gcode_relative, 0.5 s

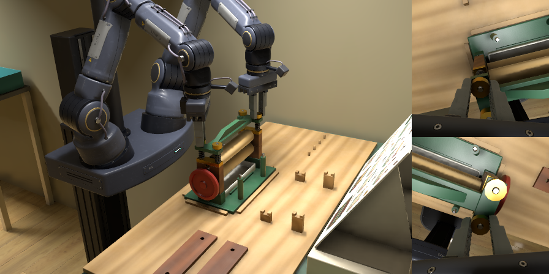R 402 -125 203, 1 0 -100, 43 -90 0, 23. L 452 105 203, 0 0 -100, -34 -94 0, 23. Base. Camera 995 -989 691, -50 76 -42, 84 54 -5

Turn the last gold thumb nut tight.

T1 G91 G1 X0.0 Y-0.3 Z0.9 A0.0 B0.0 C0.0 S36.1
T2 G91 G1 X0.5 Y0.6 Z0.0 A0.0 B0.0 C0.0 S36.1
